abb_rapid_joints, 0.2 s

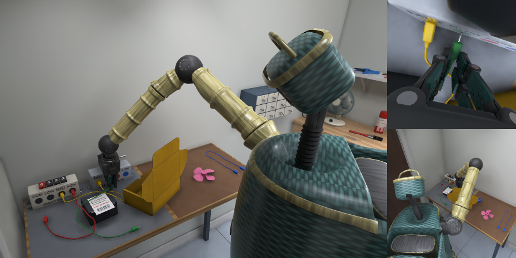R joints 124 21 22 94 -57 -41 78, 828 -247 51, 11 -7 -99, -60 -80 -1, 13. Torso joints 662. Base. Camera 142 582 820, 29 -86 -42, -94 -33 3
MoveAbsJ [124.5,21.3,22.2,93.9,-57.1,-41.3,77.8], vmax, fine, tool0;
g_MoveTo 12.9;
Set_torso [662.1];
Set_base [0.0,0.0,0.0];

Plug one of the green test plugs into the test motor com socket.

MoveAbsJ [124.2,21.4,22.2,93.3,-57.0,-41.5,77.2], vmax, fine, tool0;
g_MoveTo 0.2;
